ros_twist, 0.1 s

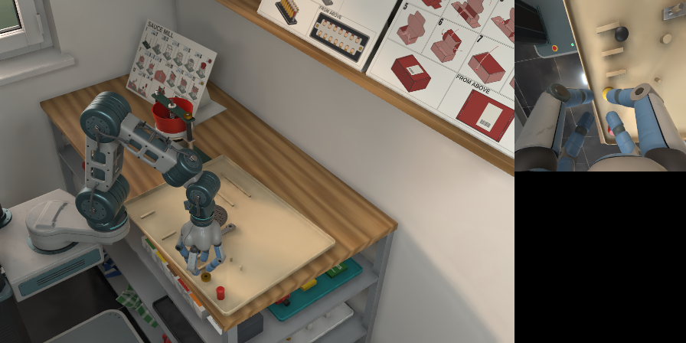R 336 -333 75, -9 2 -100, 57 -82 -7, 34, tips 0 -27 158, 26 0 157, 0 27 158, -27 0 157. Base. Camera -183 -1283 1263, 47 62 -63, 80 -60 1

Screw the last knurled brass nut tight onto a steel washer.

twist: {linear: {x: 0.027, y: -0.015, z: 0.004}, angular: {x: -0.03, y: -0.23, z: 0.69}}
gripper: {position: 0.034}
thumb: {thumb_x: 0.000, thumb_y: 0.000, thumb_z: 0.000}
index: {index_x: 0.000, index_y: 0.000, index_z: 0.000}
middle: {middle_x: 0.000, middle_y: 0.000, middle_z: 0.000}
ring: {ring_x: 0.000, ring_y: 0.000, ring_z: 0.000}
cmd_vel: {linear: {x: 0.000, y: 0.000}, angular: {z: 0.00}}
